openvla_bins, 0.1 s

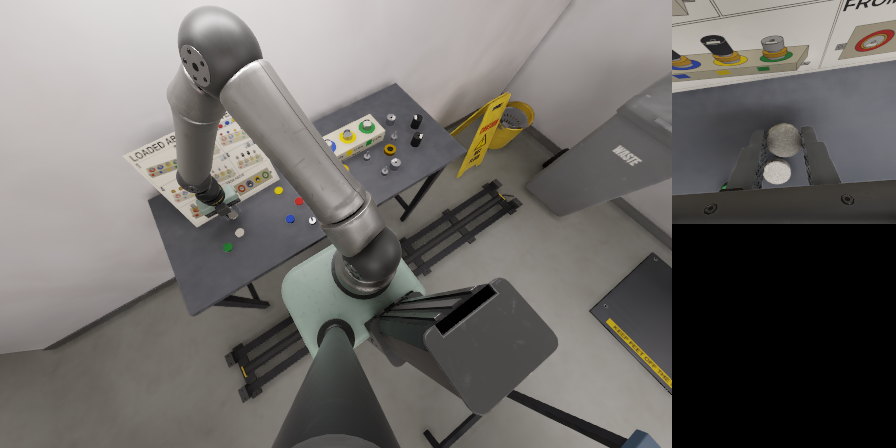R -361 -36 779, 0 37 93, 84 -50 20, 31. Base. Camera 754, 0 -37 -93

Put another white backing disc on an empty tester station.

142 114 126 128 128 128 70 128 128 128
